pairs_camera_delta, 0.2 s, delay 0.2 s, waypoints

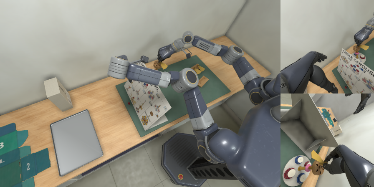R 147 -237 1006, -26 25 93, -87 37 -34, 0, tips 16 40 125, 17 55 126, 6 45 63, -10 43 56, -22 42 51. L -66 -118 723, 13 37 92, 27 88 -39, 96, tips 15 12 123, 21 -106 124, 4 -106 125, -13 -107 122, -28 -104 102. Base. Camera 981, 4 -51 -86

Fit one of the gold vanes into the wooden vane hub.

R: position x=+0 y=+1 z=+1 rotation rx=+0.0 ry=-0.1 rz=+0.0 thumb thumb_x=+2 thumb_y=+9 thumb_z=-3 index index_x=+1 index_y=-10 index_z=-3 middle middle_x=+0 middle_y=+0 middle_z=+0 ring ring_x=+0 ring_y=+0 ring_z=+0 little little_x=+0 little_y=+0 little_z=+0 | L: position x=+0 y=+0 z=+0 rotation rx=-0.3 ry=+0.1 rz=-0.2 | base forward=+0 left=+0 turn_left=+0.0
